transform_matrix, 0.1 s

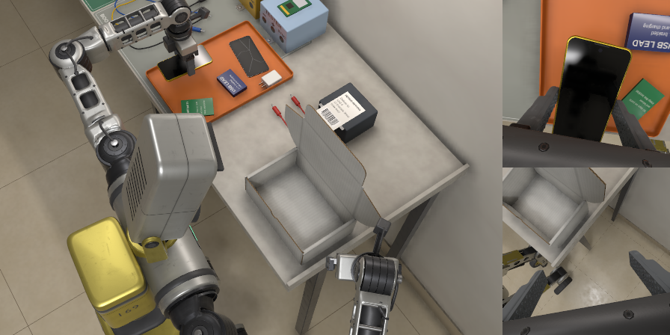R 388 -226 249, 22 36 -91, 84 -54 0, 110. L 330 540 85, 0 0 -100, 3 -100 0, 72. Base. Camera -2 -502 1450, 22 42 -88, 88 -47 0
right matrix: 0.487 0.844 0.224 0.388 0.764 -0.536 0.359 -0.226 0.423 -0.004 -0.906 0.249; gripper: 0.110
left matrix: 0.999 0.033 0.004 0.330 0.033 -0.999 0.000 0.540 0.004 0.000 -1.000 0.085; gripper: 0.072
base: 0.000 0.000 0.000

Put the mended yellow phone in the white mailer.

left matrix: 0.995 -0.104 0.004 0.337 -0.104 -0.995 0.000 0.502 0.004 0.000 -1.000 0.114; gripper: 0.066
